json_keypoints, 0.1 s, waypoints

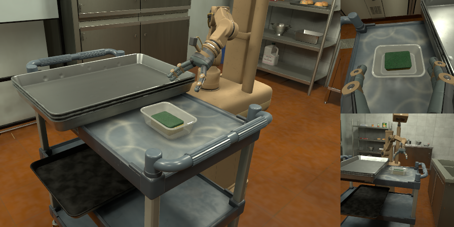R 467 241 1007, 77 -3 -64, -5 -100 0, 106, tips 0 -61 122, 10 61 123, -10 61 123. Camera 1107 862 1343, -61 -65 -45, -74 67 5
{"arm": {"points": [374.9, 245.3, 1084.2, 469.8, 304.0, 1007.4, 463.9, 178.2, 1007.2], "thumb": [0.0, -61.5, 121.9], "index": [9.7, 60.7, 122.8], "middle": [-9.7, 60.8, 122.7]}}

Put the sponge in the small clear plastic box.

{"done": true}
